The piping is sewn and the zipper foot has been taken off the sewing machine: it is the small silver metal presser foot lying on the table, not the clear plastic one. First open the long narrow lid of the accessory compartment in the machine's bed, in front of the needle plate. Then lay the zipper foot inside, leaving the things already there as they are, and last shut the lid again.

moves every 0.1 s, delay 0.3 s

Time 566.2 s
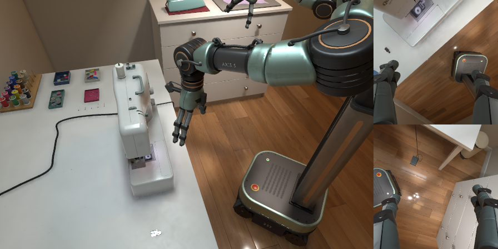C546 R564629561457590493439477576126t500425646i512574647m488574647e655603530 L503637378500600500552500586126t500575645i512426647m488426647e562553331

R501499500 L502499500
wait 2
L501498500
hold
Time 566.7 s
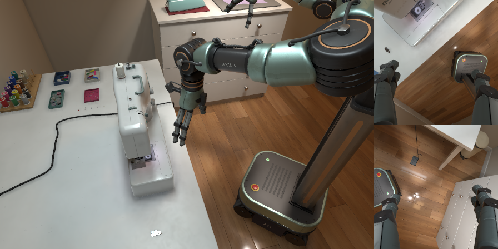C546 R564629561457590493439477576126t500425646i512574647m488574647e655603530 L503638378500600500552500586126t500575645i512426647m488426647e562553331

hold
hold
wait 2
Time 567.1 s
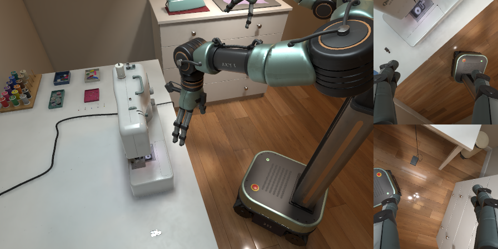C546 R564629561457590493439477576126t500425646i512574647m488574647e655603530 L503637378500600500552500586126t500575645i512426647m488426647e562553331

hold
R502502500 L502501500
R502508500e500508500 L502507500e500509500
R502516500e500517500 L502515500e500517500
R501523500e500522500 L501523500e502527501
R501526501e500522499 L501526500e504533502
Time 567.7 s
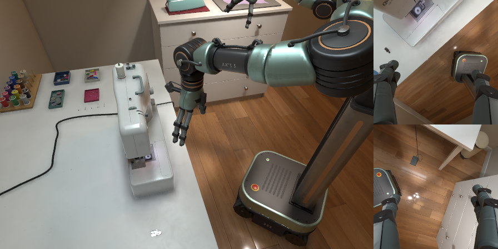C546 R564629561457590493439477576126t500425646i512574647m488574647e655603530 L503638378500600500552500586126t500575645i512426647m488426647e562554331

R501525501e500522499 L501525500e503531502
R501521500e499522500 L501520500e500523500
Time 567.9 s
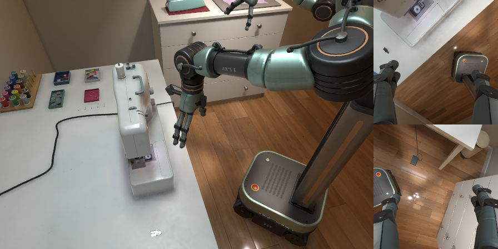C546 R564633561457590493439477576126t500425646i512574647m488574647e655606529 L503641378500600500552500586126t500575645i512426647m488426647e562557331

R501519500e499522500 L501519500e499521500
R501520500e499522500 L502520500e500522500
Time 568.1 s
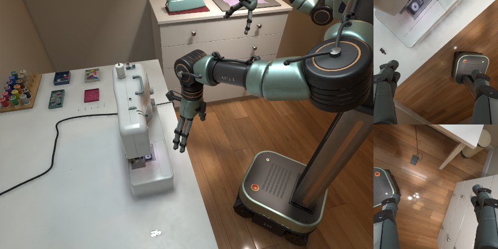C546 R564638561457590493439477576126t500425646i512574647m488574647e655611529 L503647378500600500552500586126t500575645i512426647m488426647e563564332

R501519500e499521501 L501519500e499520500
R501514500e499520502 L501513500e496510498
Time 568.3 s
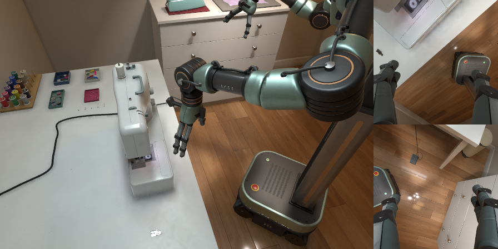C546 R564643561457590493439477576126t500425646i512574647m488574647e655615529 L503652378500600500552500586126t500575645i512426647m488426647e563569332

Le496502498
hold
